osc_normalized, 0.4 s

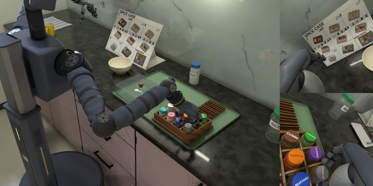R 305 -669 89, -1 0 -100, 57 -82 0, 39, tips 15 19 124, 24 73 125, 6 73 126, -10 43 56, -22 42 51. L 479 149 334, 0 0 -100, -100 0 0, 96, tips 15 12 123, 21 -106 124, 4 -106 125, -13 -107 122, -28 -104 102. Base. Camera -621 -1148 960, 63 52 -57, 64 -77 0

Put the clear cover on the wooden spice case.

[0.119, 0.372, 0.173, -0.003, -0.006, 0.222, 0.05, 0.000, 0.014, 0.000, 0.000, 0.000, 0.000, 0.000, 0.000, 0.000, 0.000, -0.008, 0.028, 0.004, -0.014, 0.046, 0.000, 0.000, 0.000, 0.000, 0.000, 0.000, -1.00, 0.000, 0.000, 0.000, 0.000, 0.000, 0.000, 0.000, 0.000, 0.000, 0.000, 0.000, 0.000, 0.000, 0.000, 0.000, 0.000, 0.000, 0.000]
